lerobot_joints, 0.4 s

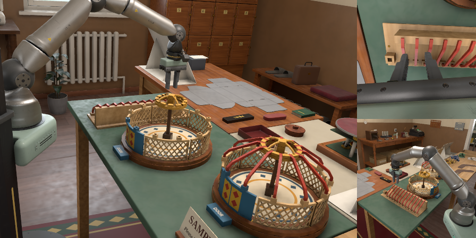R joints 33 43 -22 75 16 65 76, 466 -445 128, 0 0 -100, -74 67 0, 30. Torso joints 484. Base. Camera -963 -712 596, 91 14 -39, 19 -98 10
{"j1.pos": 33.0, "j2.pos": 42.8, "j3.pos": -22.0, "j4.pos": 75.4, "j5.pos": 16.1, "j6.pos": 65.1, "j7.pos": 75.8, "grip.pos": 27, "t1.pos": 484.3, "forward.pos": 0.0, "left.pos": 0.0, "turn_left.pos": 0.0}

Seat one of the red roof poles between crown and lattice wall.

{"j1.pos": 29.8, "j2.pos": 53.4, "j3.pos": -21.7, "j4.pos": 68.3, "j5.pos": 19.8, "j6.pos": 61.7, "j7.pos": 86.9, "grip.pos": 27, "t1.pos": 484.4, "forward.pos": 0.1, "left.pos": 0.0, "turn_left.pos": 0.0}
